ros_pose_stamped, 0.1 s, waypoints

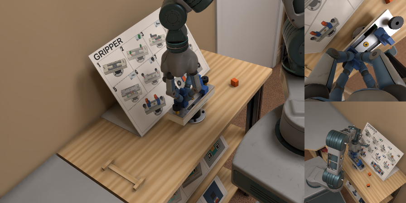R 413 71 122, -2 1 -100, -99 -13 2, 16, tips 0 -16 157, 14 0 157, 0 18 157, -15 0 157. Base. Camera -123 581 722, 62 -46 -64, -68 -72 -14
pose: {position: {x: 0.4128, y: 0.0706, z: 0.1216}, orientation: {x: 0.752, y: -0.659, z: -0.012, w: 0.001}}
gripper: {position: 0.0157}
thumb: {thumb_x: 0.0000, thumb_y: -0.0165, thumb_z: 0.1566}
index: {index_x: 0.0141, index_y: 0.0000, index_z: 0.1569}
middle: {middle_x: 0.0000, middle_y: 0.0183, middle_z: 0.1568}
ring: {ring_x: -0.0147, ring_y: 0.0000, ring_z: 0.1566}
base: {forward: 0.0000, left: 0.0000, turn_left: 0.000}

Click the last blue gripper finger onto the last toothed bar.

pose: {position: {x: 0.4130, y: 0.0706, z: 0.1236}, orientation: {x: 0.748, y: -0.664, z: -0.011, w: 0.001}}
gripper: {position: 0.0014}
thumb: {thumb_x: 0.0000, thumb_y: -0.0110, thumb_z: 0.1541}
index: {index_x: 0.0066, index_y: 0.0000, index_z: 0.1534}
middle: {middle_x: 0.0000, middle_y: 0.0112, middle_z: 0.1532}
ring: {ring_x: -0.0077, ring_y: 0.0000, ring_z: 0.1531}
